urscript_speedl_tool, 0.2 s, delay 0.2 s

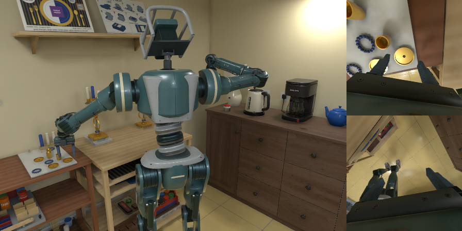R 228 287 1444, 0 100 0, 97 0 25, 110. L -678 641 1335, 0 100 0, 97 0 26, 73. Base. Camera 696, 0 28 96, 100 2 0

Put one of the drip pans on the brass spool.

speedl(in_tool([0.000, 0.000, 0.000, 0.00, 0.00, 0.00]), a=5) # right
rq_move(0) # right
speedl(in_tool([-0.002, 0.000, 0.079, 0.03, -0.03, 0.00]), a=5) # left
rq_move(86) # left
set_base([0.000, 0.000, 0.00])
